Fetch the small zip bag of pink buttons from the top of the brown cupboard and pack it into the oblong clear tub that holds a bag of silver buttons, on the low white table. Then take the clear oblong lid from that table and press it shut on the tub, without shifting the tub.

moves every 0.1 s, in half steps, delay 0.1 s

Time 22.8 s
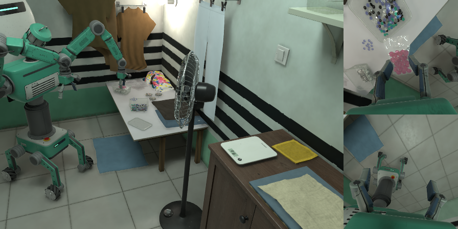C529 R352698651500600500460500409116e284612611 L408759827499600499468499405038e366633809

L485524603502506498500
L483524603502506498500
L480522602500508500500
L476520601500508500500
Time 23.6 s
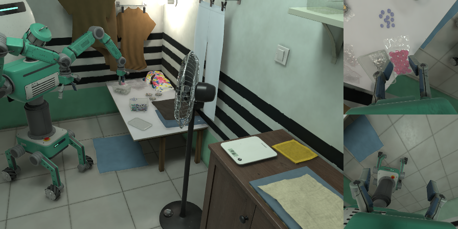C529 R352698651500600500460500409116e284612611 L399770871500600500457499410038e356650837

L474516589500504498500e495548530
L477512575500504498500e499544522
L481510567
L482512564502502500500e500546518
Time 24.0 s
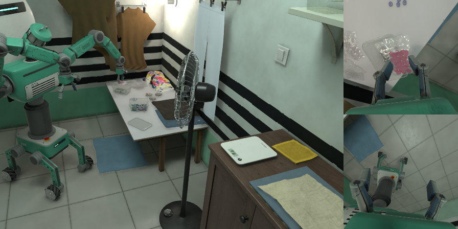C529 R352698651500600500460500409116e284612611 L394774888500600499455500411038e355659843

L480512561e500548518
L481510557
L486506544
L492504529
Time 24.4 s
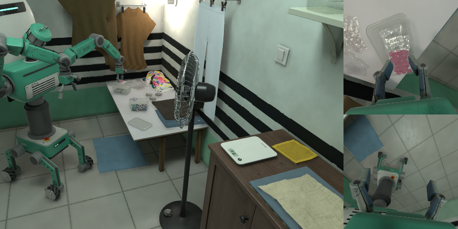C529 R352698651500600500460500409116e284612610 L391777900500600499454499411038e354667847

L495500513
hold
L498494500
hold
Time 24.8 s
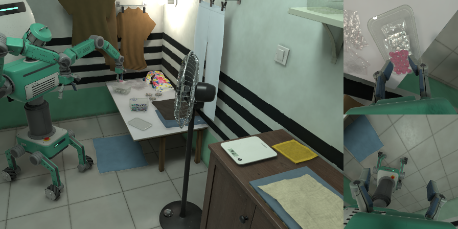C529 R352698651500600500460500409116e284612610 L390778902500600500454500411038e353669848

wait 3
L498498498
L500504498500496500500
L503516497500492500500
L505530495500490500500
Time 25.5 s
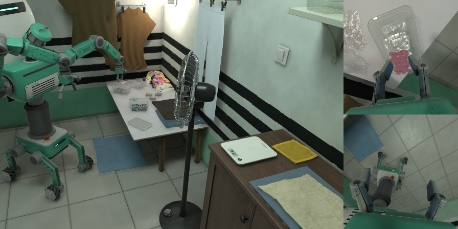C529 R352698651500600500460500409116e284612610 L391779902500600500456500410038e354671848

L508542493500488498500
L503544495500490498500
L501542496
L498538498
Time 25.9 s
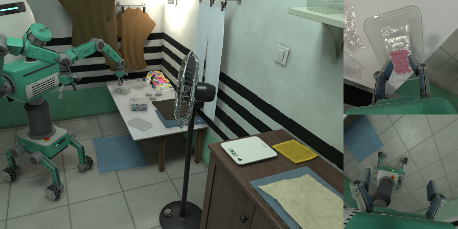C529 R352698651500600500460500409116e284612611 L392788901500600500462500407038e353679850

L496538499
L498530498
L498520500500498500520
L496506499
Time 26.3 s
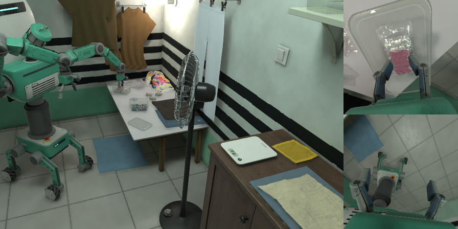C529 R352698651500600500460500409116e284612610 L393797901500600500463500407038e351687852

L494498499
hold
hold
hold
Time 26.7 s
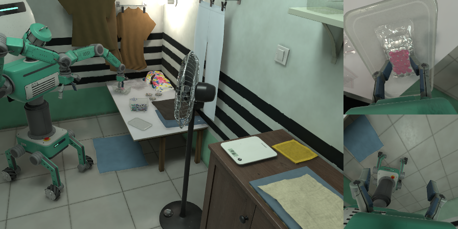C529 R352698651500600500460500409116e284612610 L393798901500600500463500407058e350688852

hold
hold
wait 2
L495492495
L495490495
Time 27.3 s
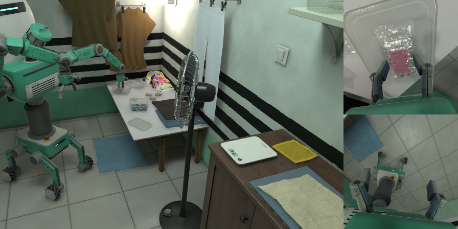C529 R352698651500600500460500409116e284612610 L392798901500600500463500407058e351687852

hold
hold
hold
L497484497
L497470497
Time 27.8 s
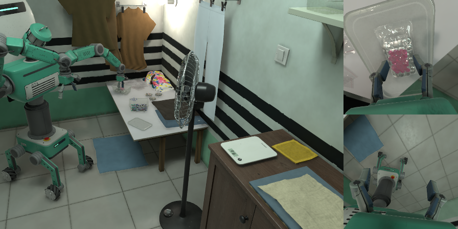C529 R352698651500600500460500409116e284612610 L392797901500600500463500407058e351686852

L497448497
L497430495
L500416490
L503416476500502500540
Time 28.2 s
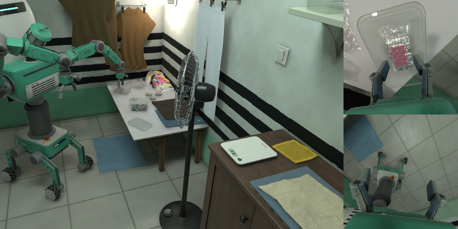C529 R352698651500600500460500409116e284612610 L392786901500600500463500407058e355673848

L513436450500504500540
L526460422500504500540
R498498500 L533482407500504500540
L534492401500506500540
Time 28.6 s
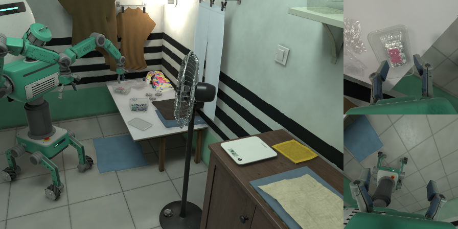C529 R352698651500600500460500409116e284612611 L397775888501600500461501408078e359659840

L535496399500506502525
L535496399500506500500
L535496399500506500500
L535496399498504500500
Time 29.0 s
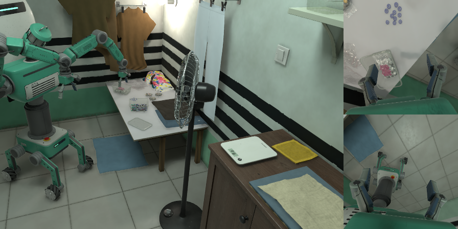C529 R352698651500600500460500409116e284612611 L405775867500600501457501410115e366653829

L537496400498504500500
L536496401498506500500
L534496401500506500500
L535498399500506500500
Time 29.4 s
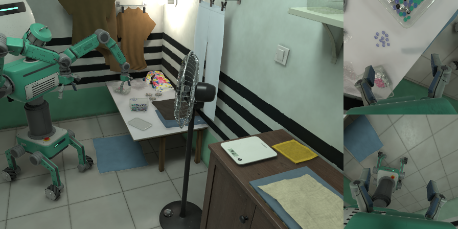C529 R352698651500600500460500409116e284612611 L413775846500600501454501411115e374650817

L535498399498506500500
L534498401498506500500
L534500401500506500500
L537500400
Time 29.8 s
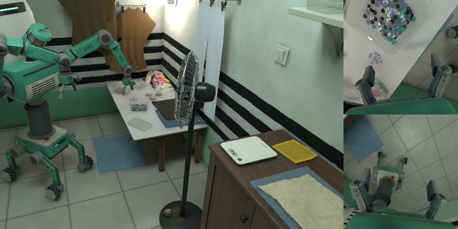C529 R352698651500600500460500409116e284612611 L421776824500600501450500414115e381649803

L537500400498504498500
L534498401498506498500
L534500401500506500500
L535500399500506500500
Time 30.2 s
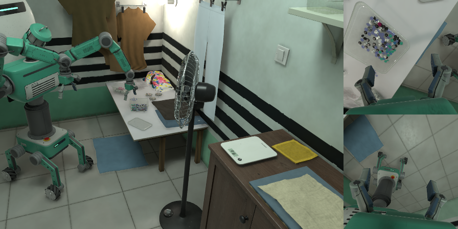C529 R352698651500600500460500409116e284612611 L429777803501600501447501415115e385650788

L535502399498506500500
L536502401498506500500
L536508403500506500500
L534516403
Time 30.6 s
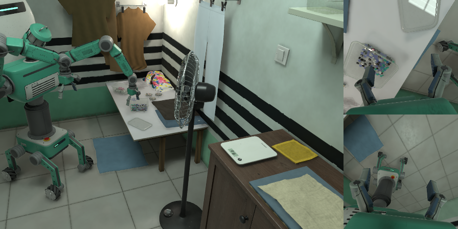C529 R352698651500600500460500409116e284612611 L437778781500600501443500418115e389655773

L533528405500504498500
L532536411498506498500
L525542424
L522540439498502500500
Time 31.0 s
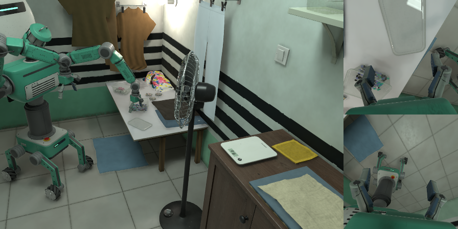C529 R352698651500600500460500409116e284612611 L444785762500600501440501420115e391665761

L513528460e506548464
L507516477e503532478
L503504488500502498500e502518490
Le502510498
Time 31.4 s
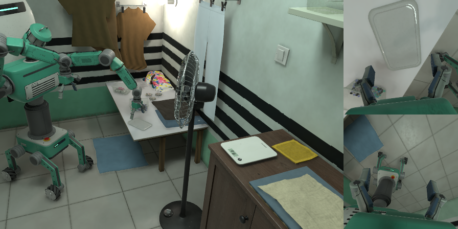C529 R352699651500600500460500409116e284612611 L447792754500600500440500420115e392672756

L500496500
hold
hold
L503502497
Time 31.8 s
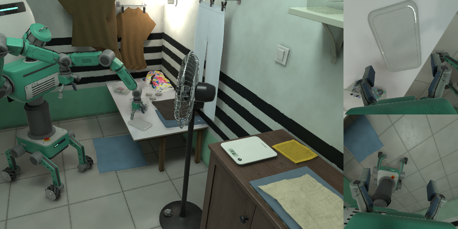C529 R352698651500600500460500409116e284612611 L447792754500600501439501421115e392672756

L508510493
L513524487
L518536483
L516536483498500500500
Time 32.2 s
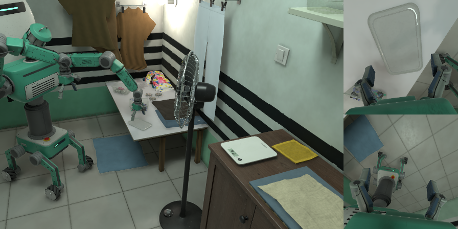C529 R352698651500600500460500409116e284612611 L450796752500600501439500421115e393680755

L513530488
L508522493
L503520497
L500520498
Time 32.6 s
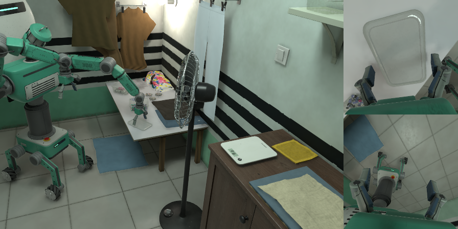C529 R352698651500600500460500409116e284612611 L452803750500600500439500421115e393688754

L498518500
L498516502
L498512500
L498506500
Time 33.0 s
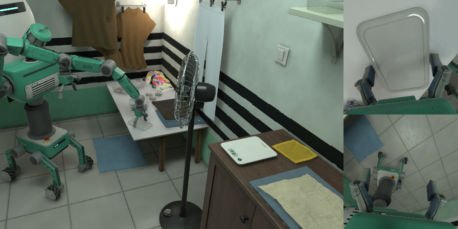C529 R352698651500600500460500409116e284612611 L452808750500600500439500421115e394692755

hold
hold
L498502500500500500490
L498502500500500500490
L498502500500500500490
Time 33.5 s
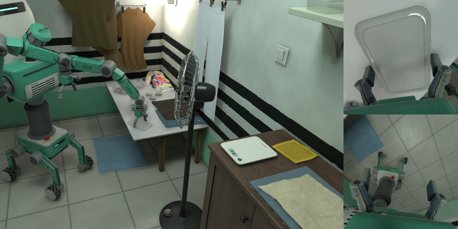C529 R352698651500600500460500409116e284612611 L452808750500600500439500421116e394692755

hold
L498504500500502500490
L498504500500500500490
L496498499500500498490
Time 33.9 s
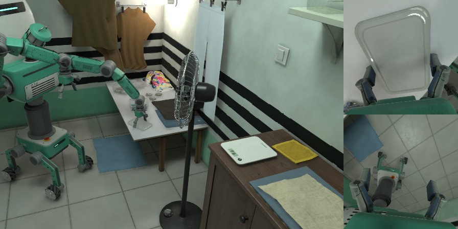C529 R352698651500600500460500409116e284612611 L453808750500600500439500421112e393692755

L496490501
L498474502500500500500
L500456500
L498440502
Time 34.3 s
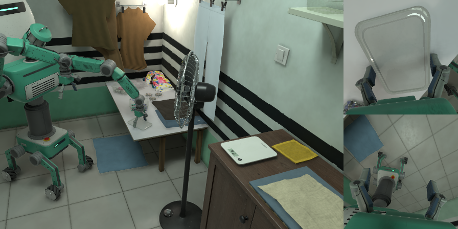C529 R352698651500600500460500409116e284612611 L452805750500600500439500421112e394687755

L494424507
L493420515
L490428525
L488446526
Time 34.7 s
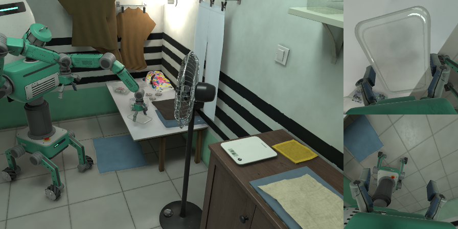C529 R352698651500600500460500409116e284612611 L451791752501600500439500421112e392672757

L489464520
L494480511
hold
hold
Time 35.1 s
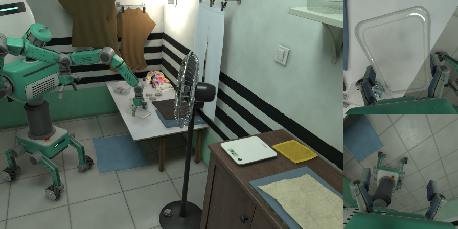C529 R352698651500600500460500409116e284612611 L450784756500600500439500421112e392668758

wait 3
L500498502
L502498502
hold
hold
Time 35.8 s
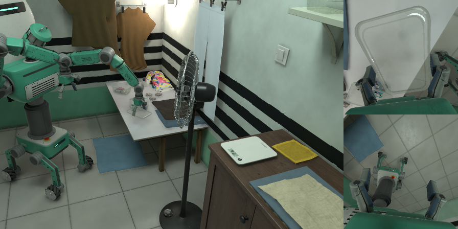C529 R352698651500600500460500409116e284612611 L451785756500600500439500421112e392668759

hold
L494494509
L489492524
L479490547500498500500
L473490568500496500500
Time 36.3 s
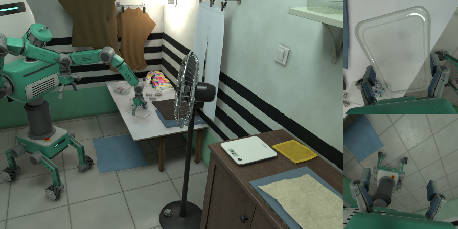C529 R352698651500600500460500409116e284612611 L449784760500600500439500421112e392666762

L466488587500494500500
L462486598500494500500
L459486604500494500500
L459486604502494500500
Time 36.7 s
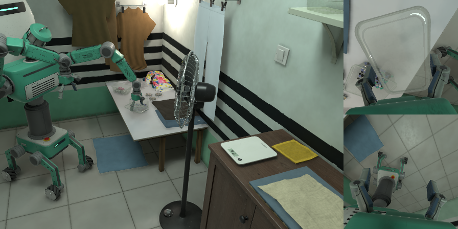C529 R352698651500600500460500409116e284612611 L442782779500600499442500418112e390659776

L459486602502494500500
L459486602502494500500
L459488604500494500500
L459488604500494500500
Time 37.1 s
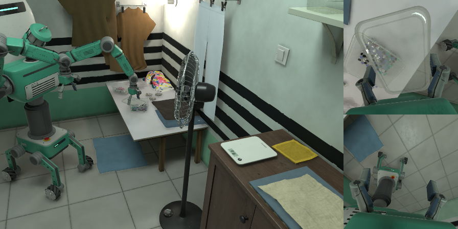C529 R352698651500600500460500409116e284612611 L433780801500600500446500416112e387654792

L459490602500494500500e480494563
L459490602502494500500
L459492602502494500500
L459494604502494500500
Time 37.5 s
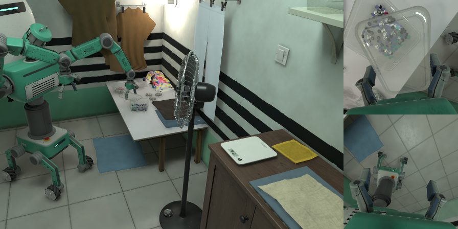C529 R352698651500600500460500409116e284612611 L424779823500600500450500413112e381653806

L459496604502494500500
L459496602500492500500
L461498602500492500500
L461500602502492500500
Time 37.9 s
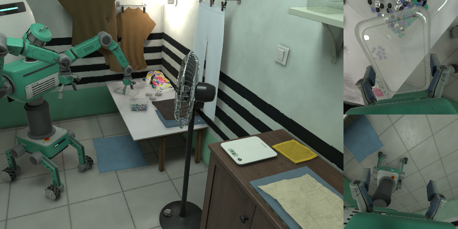C529 R352698651500600500460500409116e284612611 L416779845500600499454499411112e374655821

L459502602502492500500
L459502602500492498500
L459502602500494498500
L462502598502494500500
